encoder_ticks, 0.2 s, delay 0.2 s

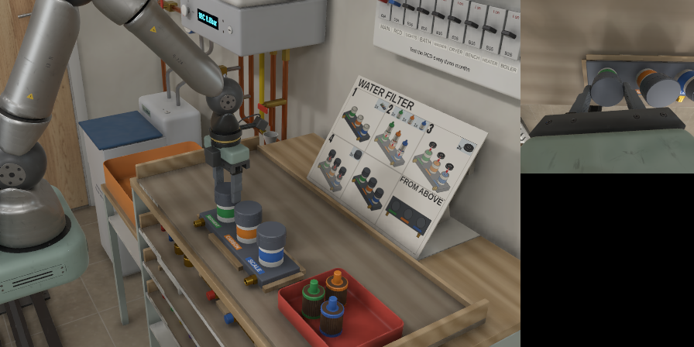R joints 17 19 1 120 -1 41 158, 446 -121 102, 0 0 -100, 11 -99 0, 57. Torso joints 523. Camera -64 -1145 752, 44 76 -47, 86 -50 0
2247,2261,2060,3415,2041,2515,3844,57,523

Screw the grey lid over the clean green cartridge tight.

2246,2262,2059,3415,2043,2515,3851,74,523
